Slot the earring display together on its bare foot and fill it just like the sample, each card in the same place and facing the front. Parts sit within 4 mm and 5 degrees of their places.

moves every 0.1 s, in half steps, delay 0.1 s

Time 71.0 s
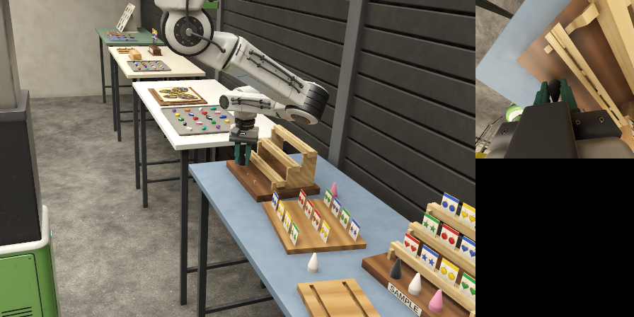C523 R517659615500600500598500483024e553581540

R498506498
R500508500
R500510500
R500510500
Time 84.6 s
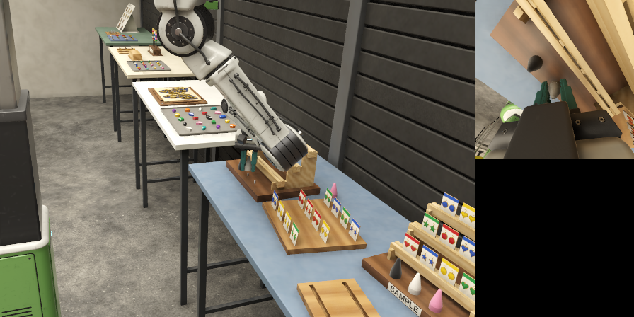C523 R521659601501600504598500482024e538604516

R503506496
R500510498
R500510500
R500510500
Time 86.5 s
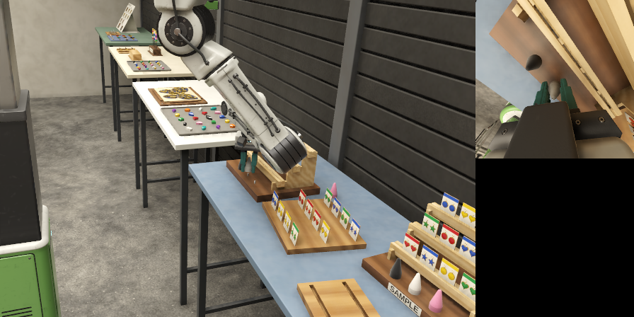C523 R522659601501600506598500483024e537605513

hold
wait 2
R500498502509502498500
R502496502515502497500
R502498502513500499500
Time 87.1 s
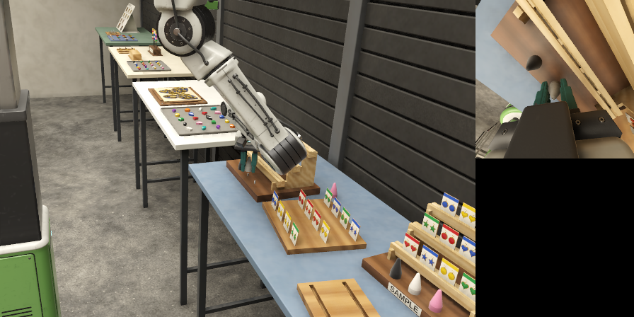C523 R522659601502599511598500482024e536605511

R500504502509498498500
R500504502504500499500
R500500500
hold
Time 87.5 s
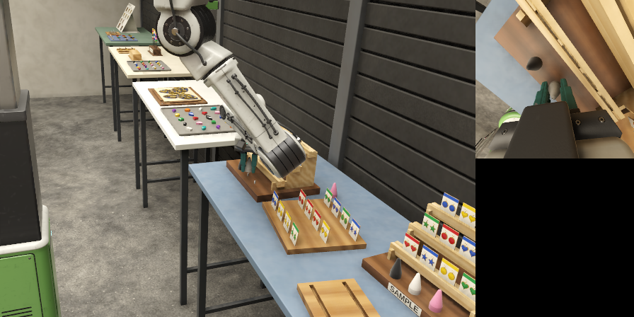C523 R522659601502599515598500482024e536606509

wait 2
R497496504509500498500
R497494505517498497500
R497496504517498497500
R500502502513500499500
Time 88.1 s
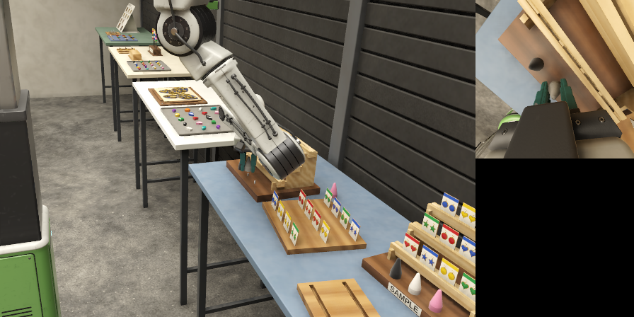C523 R521659602503598521598500483024e535606506

R498502502
hold
hold
hold
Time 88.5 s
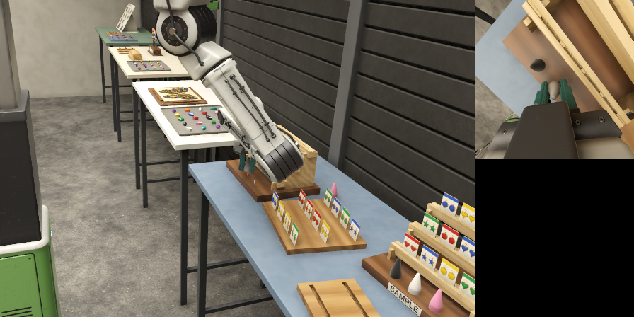C523 R521659602504596526598501483024e534607503

hold
R500500498500500498500
R503500496503500496500
R503498495505500497500
R503498495506500499500
R501502496
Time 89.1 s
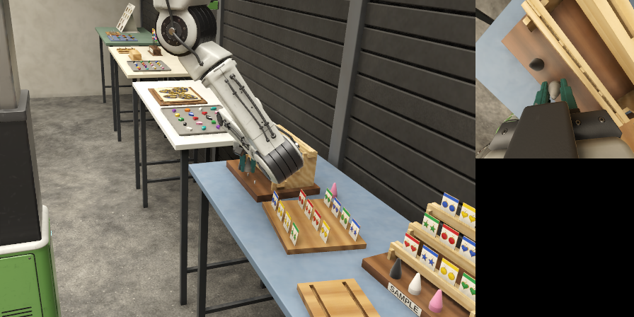C523 R521659602506596528598499483024e534606502

R500506498
R500508500
R500510500
R500510500
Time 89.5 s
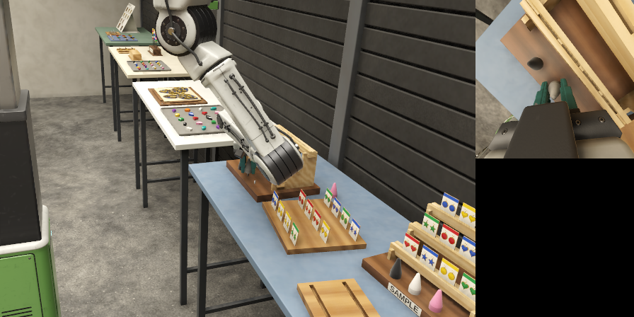C523 R522660601505595530598500483024e533606500

R500508500
R500506500
R500506498
R500506498
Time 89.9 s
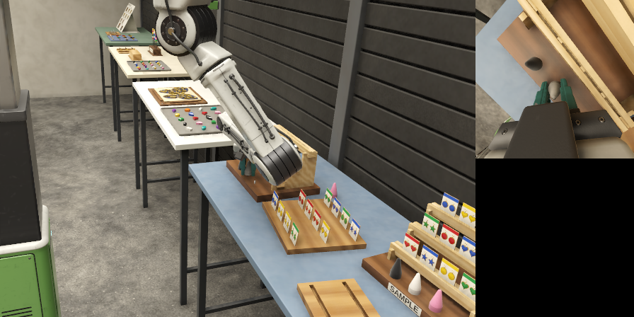C523 R522662601505595530598500483024e532607500

hold
R500500500500500498500
hold
hold
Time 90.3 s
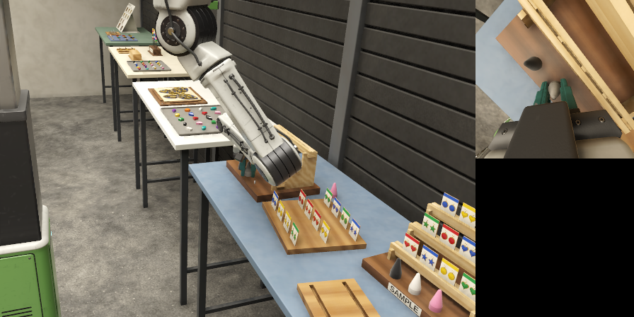C523 R522663601506595530599500483024e532607500

R500500500500500500512
hold
hold
hold
hold
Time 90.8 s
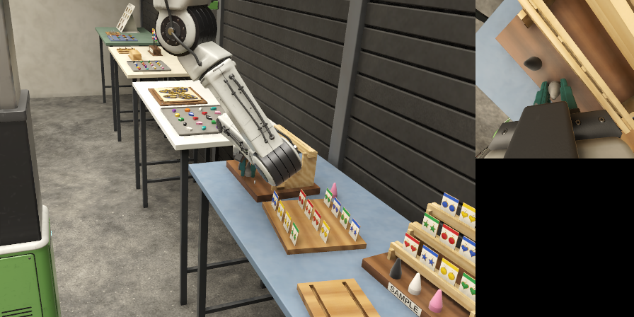C523 R522663601506595530598499483033e532607500

hold
R500492500
R500482500
R500464500
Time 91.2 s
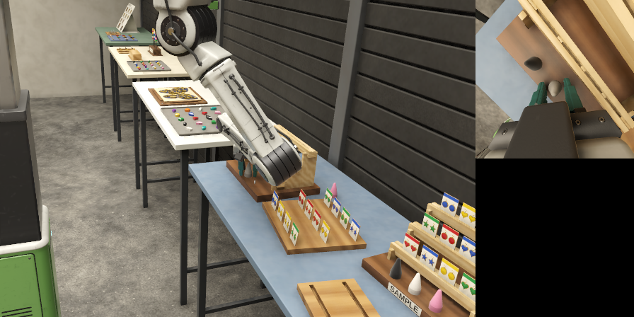C523 R522662601506595530598499483036e532607500

R500444498
R505434485498500502510
R518438465496500501500
R532446443494500501500
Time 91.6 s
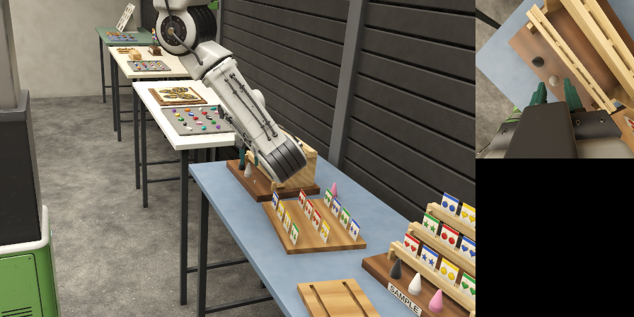C523 R523650599506595529599500483036e535605499

R542456425491500502500
R554466417489500504500
R564474419489500502500e518446434
R574480428489500502500
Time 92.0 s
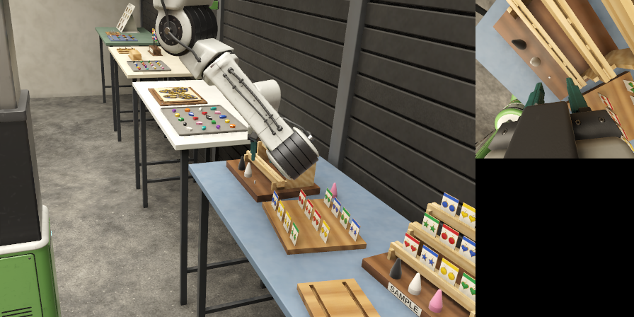C523 R535641581504597522599500483046e540594483

R583484438489500502500
R592490452489500502500
R599494466489500502500
R601500485489500502500
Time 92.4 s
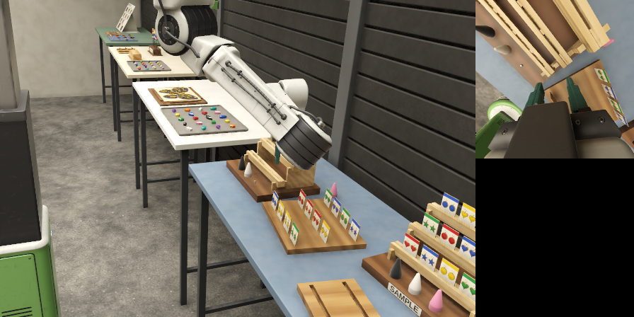C523 R554638570503599515599500483046e544583476

R602506501489500502500
R601512517489502502500
R598516529489502502500e544474564
R590524537490500500500e542478574
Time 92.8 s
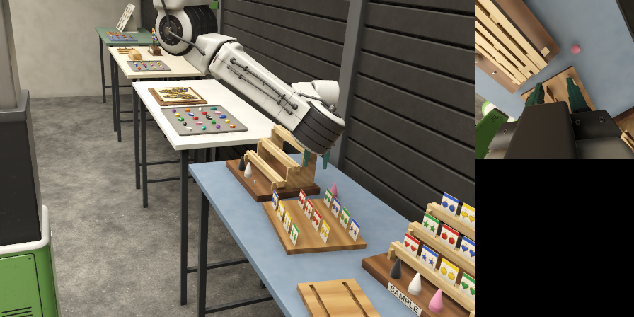C523 R574640572501600508598501482046e550579482

R584534540490500500500e534486581
R564542534492500500500
R540546525
R518544512498500500500
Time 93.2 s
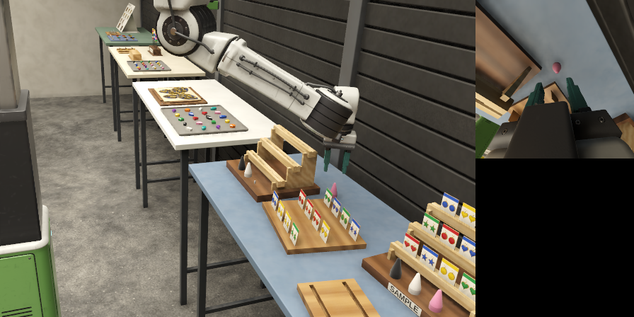C523 R590649580500600501598501482046e558577501

R505532505
R500516500
R498506500
hold
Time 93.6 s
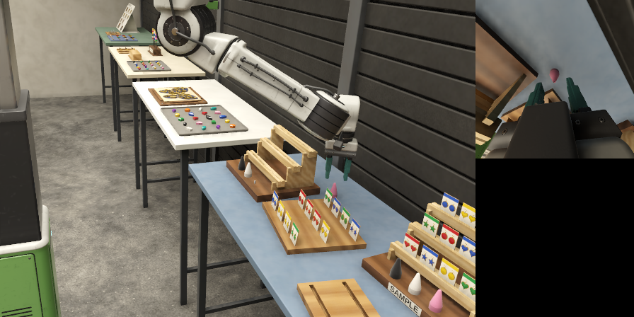C523 R591653580500600500598501482046e557578503

hold
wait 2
R500510500
R500524500
R498542500
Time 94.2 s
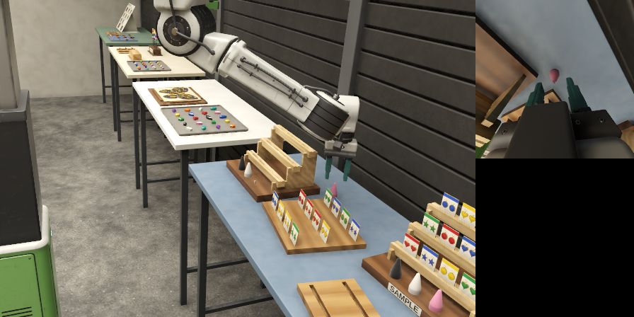C523 R591654580500600501598500482046e557579503

R498552500498500498500e491518512
R498550500e493516515
R500542500
R500530500
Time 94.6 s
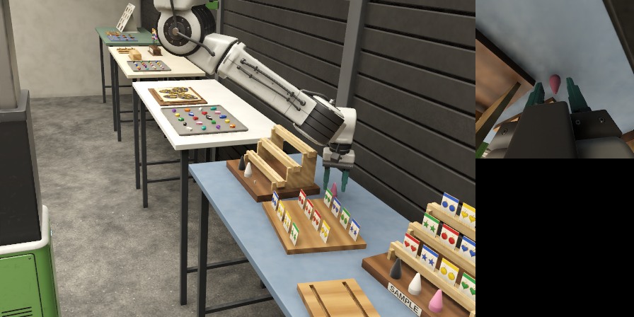C523 R591665581501600500598499482046e555583506

R500518500
hold
R500502500
R500500500500500500460
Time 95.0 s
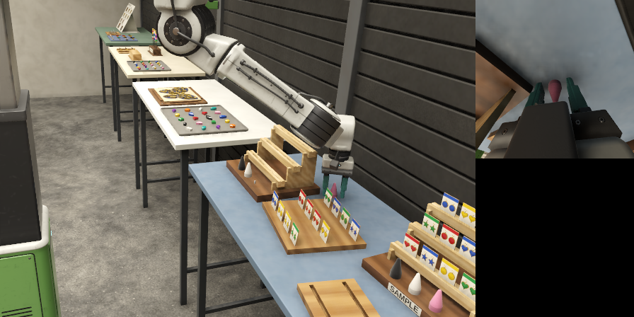C523 R591669581501600500598499482046e554585507

R500498500500500500460
R500498500500500500460
hold
hold
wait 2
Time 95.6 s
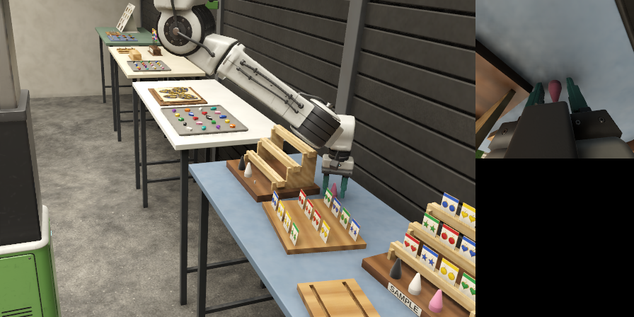C523 R591669581501600500598499482046e554585507

R500500500500500500460
R500500500500500500467
hold
R498496500
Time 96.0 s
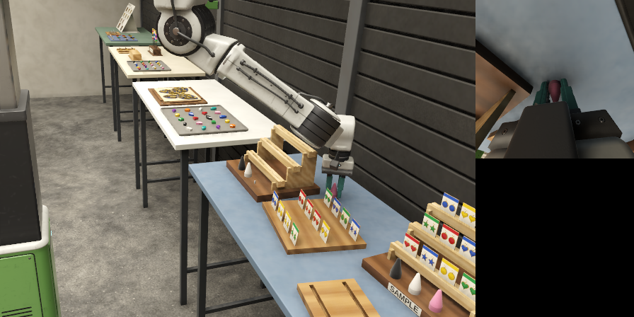C523 R591669581501600500598499482025e554585507

R498486500
R500472498
R495448497
R487426493e514470470
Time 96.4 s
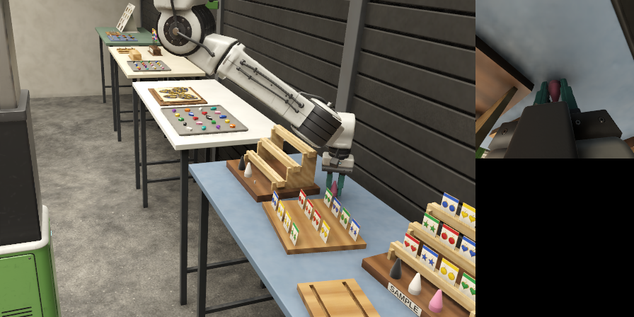C523 R591665580501600500598499482025e555583505

R477412485e513464458
R460410477e506468450
R443418472e497476444
R427430468e493486447
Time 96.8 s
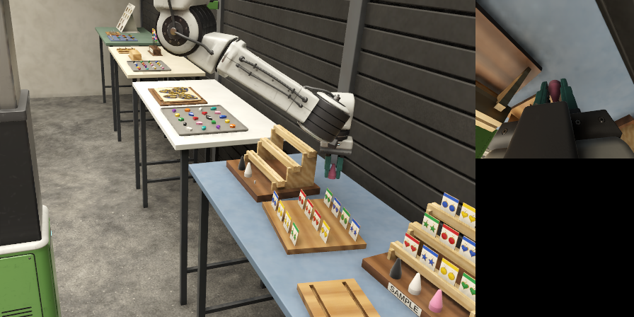C523 R584646577501600500598499482025e556576494

R412448471e488496452
R403464477e484506462
R396482488e483514476
R394498500e485522493
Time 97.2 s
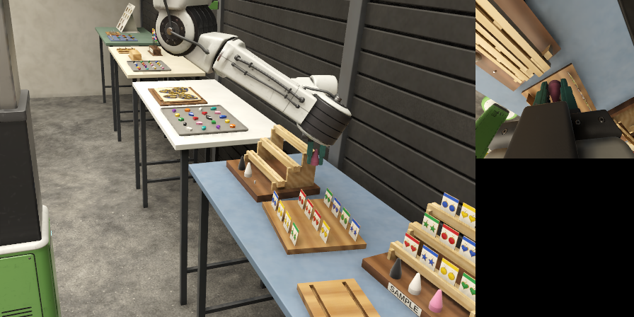C523 R568637572501600500598499482025e554576487

R395512515
R400522528
R406532539
R415542545
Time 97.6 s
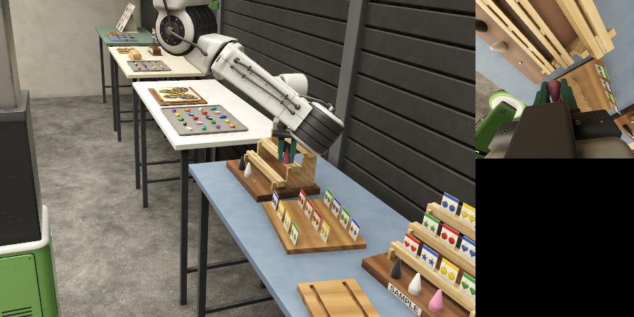C523 R543639575501600500598499482025e550585491

R425552548
R438558544
R459558532
R480554518
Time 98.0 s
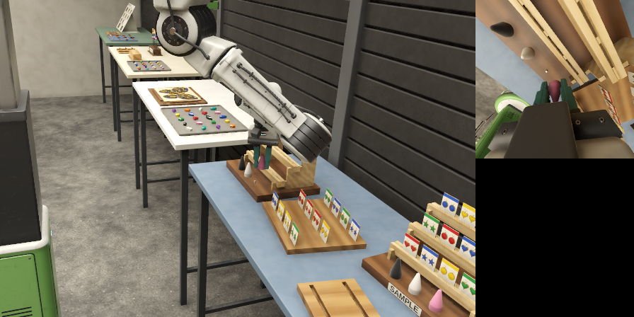C523 R529649584501600500598499482025e547592501

R492538507
R498522502
R500510500
hold
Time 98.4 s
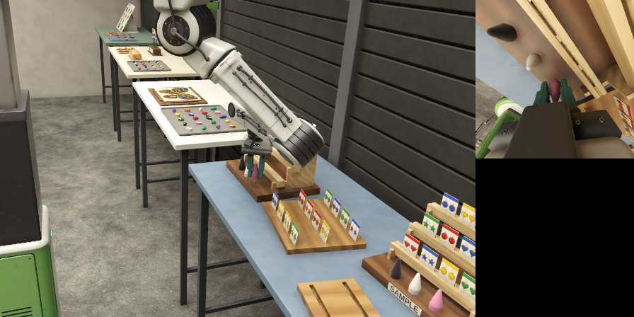C523 R527658586501600500598499482025e545596503

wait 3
R500502500
R500506500500498502500
R500508502
R500508502
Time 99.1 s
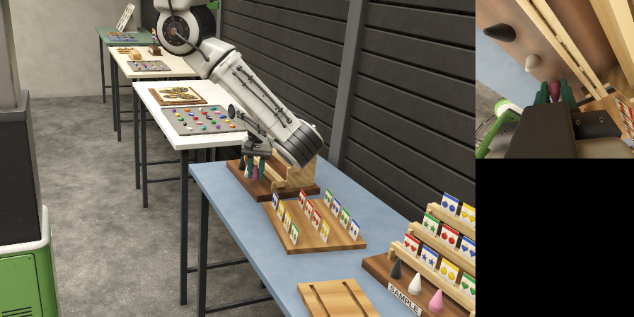C523 R527659586500600500599500483025e544596503

R500510500
R500510500
R500510500
R500510500
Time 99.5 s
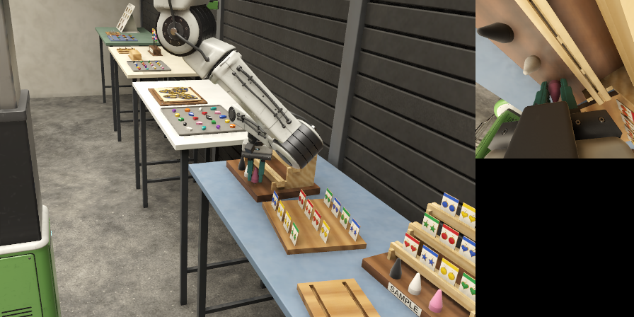C523 R527662587500600500599500483025e544597503

R500508498
hold
hold
hold
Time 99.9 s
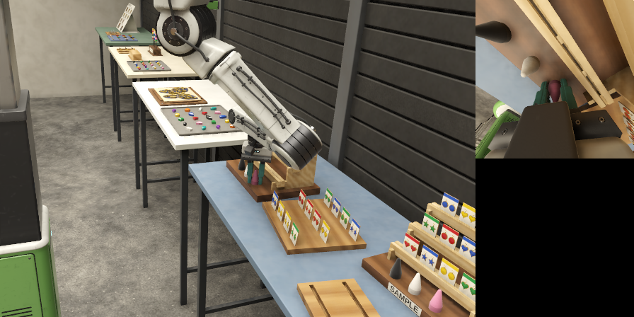C523 R527663586500600500599500483025e543597503

R500500500502500500511
hold
hold
hold
hold
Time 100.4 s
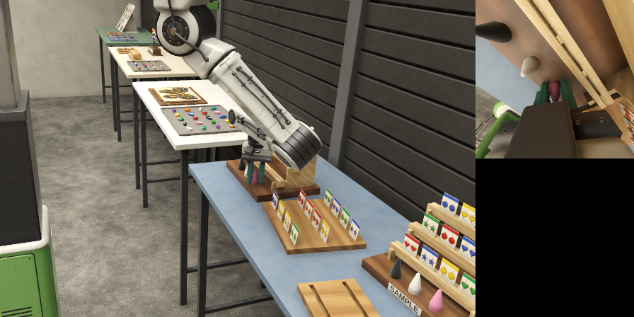C523 R527663587499600501599501483025e543597502

hold
R500492500
R500480500
R500460500e514484503
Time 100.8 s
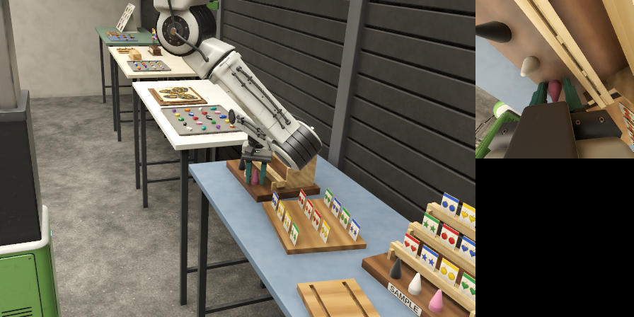C523 R527663587500600501599501483036e543597502

R500438498
R510430484498496500488
R524436462498492500500
R539450439500488500500
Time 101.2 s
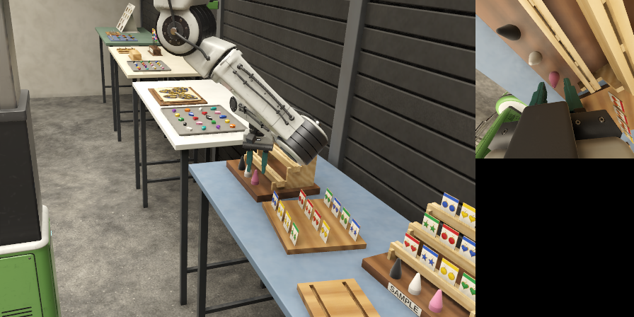C523 R528649584500600500599500485036e548591499

R549464420500484502500
R554478409500484502500
R559488406500486500500
R559496406500488500500
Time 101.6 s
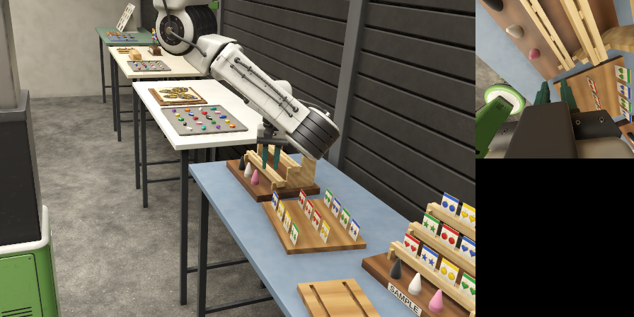C523 R538643569499600500600501495024e548583484

R559500406500488500500
R558506408500488500500e474446419
R558510408500488500500
R558514408498486500500
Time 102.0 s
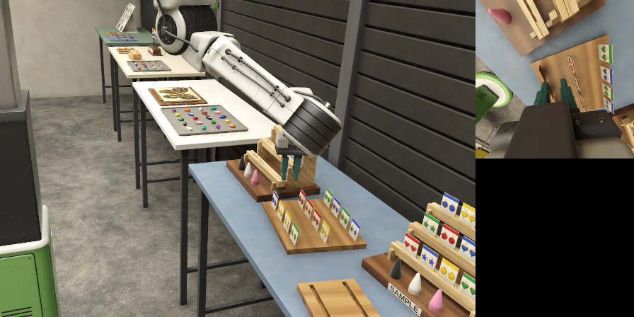C523 R552643547499600501600501505024e541569460

R556518410498486500500
R549522422500486500500
R537524438500488500500
R525522458500490500500
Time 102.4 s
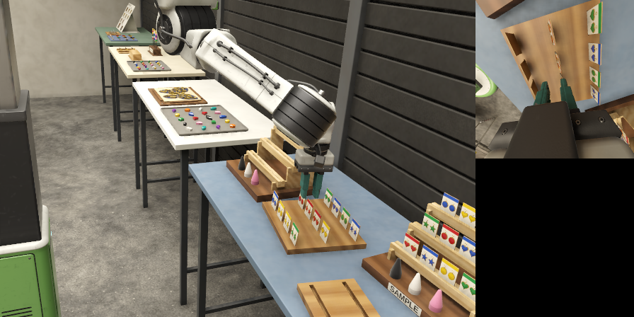C523 R562647530499600500599501514024e536564452

R512520480
R506514493
hold
hold
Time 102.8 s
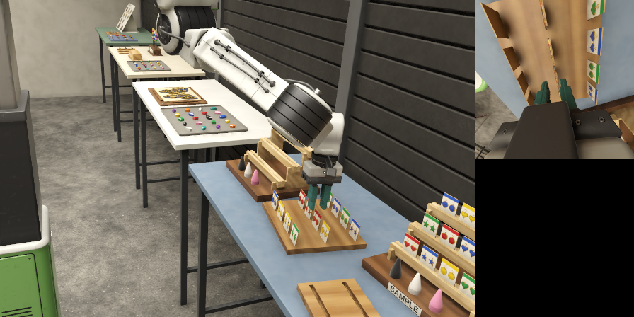C523 R566651524499600500598501519024e534563450

hold
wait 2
R500508502500500498500
R500516502
R500522502
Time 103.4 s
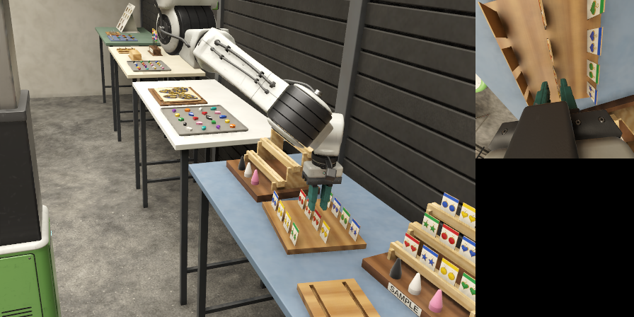C523 R566652525499600500598500519024e534564450

R500522500
R500520500
R500514500
hold
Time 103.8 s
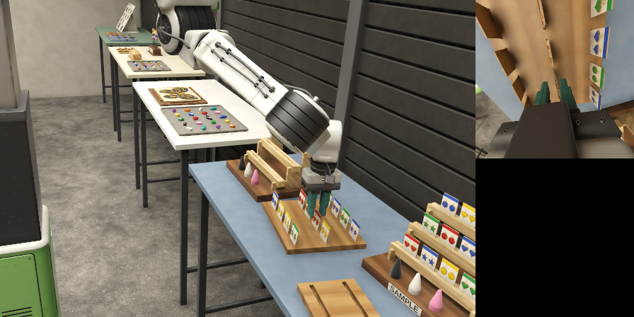C523 R566657525500600501598500519024e534567451

R500500500498498498500
R500498500498498498476
R498500500500500500500
hold
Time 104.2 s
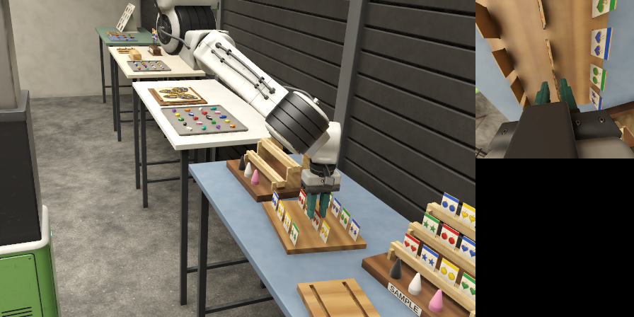C523 R566657525501600500598499520024e534567452

R500500500
hold
hold
hold
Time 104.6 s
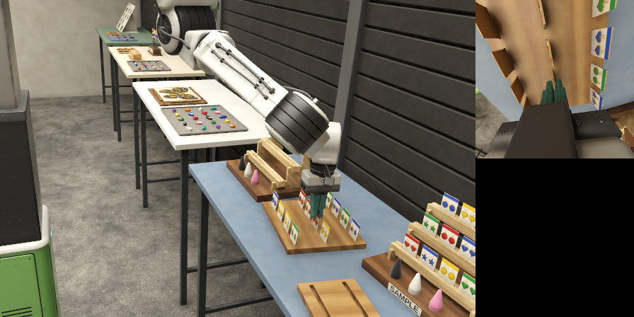C523 R566657525500600500598500519002e534567452

hold
R500496500
R500486500
R498472502
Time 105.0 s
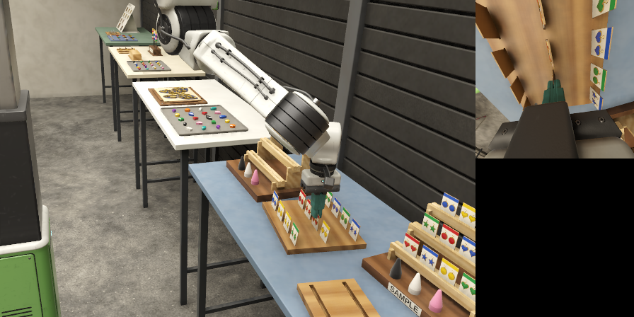C523 R566657525500600500598500519001e534567451

R484454517
R470444537502498500500
R453446558504496501500
R443454576504494501500
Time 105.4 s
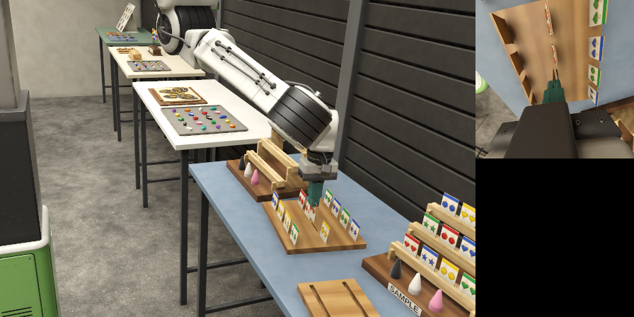C523 R562647530500600501598499520001e536564452

R439464587504494501500
R440470592504496501500e543520558
R441476594504496503500
R445478599504496503500
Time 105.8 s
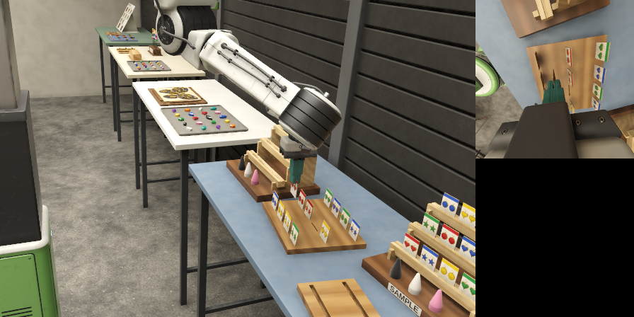C523 R548639549500600504597499524001e545568464

R450482602504496501500
R454486603502496500500
R458488604502496500500
R461490606504496501500
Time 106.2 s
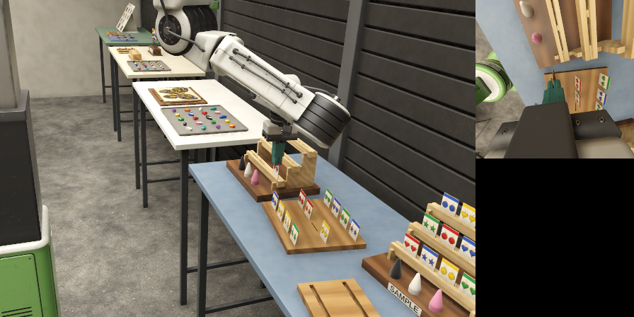C523 R539636568499600505596500526001e552574480

R467492608504496501500
R473496611504496501500
R477500612504496501500e511510613
R481502610504496501500e506504609
